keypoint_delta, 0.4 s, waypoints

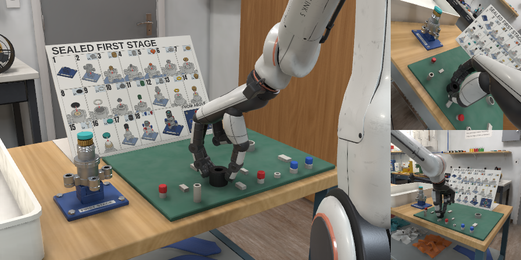R 48 363 811, 0 100 0, -81 0 59, 32, tips 21 39 176, 33 92 178, 9 93 178, -14 58 84, -30 58 76. Base. Camera 406, 0 32 95, 100 0 0

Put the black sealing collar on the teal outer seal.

R487445497490501513508501487t501510498i499494498m500496499r499503496l500502496 B500500500
